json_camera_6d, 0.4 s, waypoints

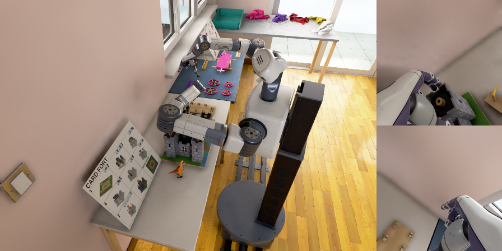R -6 -354 1614, 2 75 66, -97 -14 19, 72, tips 15 -12 123, 16 106 124, 6 44 79, -10 40 66, -21 39 60. L -46 -73 1445, 2 74 67, 96 16 -21, 71, tips 15 -4 124, 24 -90 126, 7 -90 125, -10 -40 66, -22 -39 59. Base. Camera 1060, -2 -76 -65
{"right": {"position": [-0.006, -0.354, 1.614], "rotation": [-0.234, 0.642, -0.730, -0.972, -0.140, 0.188], "gripper": 0.072, "thumb": [0.015, -0.012, 0.123], "index": [0.016, 0.106, 0.124], "middle": [0.006, 0.044, 0.079], "ring": [-0.010, 0.040, 0.066], "little": [-0.021, 0.039, 0.060]}, "left": {"position": [-0.046, -0.073, 1.445], "rotation": [0.263, -0.651, 0.712, 0.964, 0.160, -0.210], "gripper": 0.071, "thumb": [0.015, -0.004, 0.124], "index": [0.024, -0.090, 0.126], "middle": [0.007, -0.090, 0.125], "ring": [-0.010, -0.040, 0.066], "little": [-0.022, -0.039, 0.059]}, "base": [0.000, 0.000, 0.000]}

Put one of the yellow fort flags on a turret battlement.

{"right": {"position": [-0.006, -0.339, 1.608], "rotation": [-0.196, 0.644, -0.740, -0.980, -0.109, 0.164], "gripper": 0.049, "thumb": [0.015, 0.006, 0.125], "index": [0.015, 0.094, 0.125], "middle": [0.006, 0.043, 0.074], "ring": [-0.010, 0.041, 0.065], "little": [-0.021, 0.039, 0.060]}, "left": {"position": [-0.047, -0.085, 1.434], "rotation": [0.263, -0.651, 0.712, 0.964, 0.160, -0.210], "gripper": 0.071, "thumb": [0.015, -0.004, 0.124], "index": [0.024, -0.091, 0.126], "middle": [0.007, -0.091, 0.125], "ring": [-0.010, -0.041, 0.065], "little": [-0.021, -0.039, 0.059]}, "base": [0.000, 0.000, 0.000]}
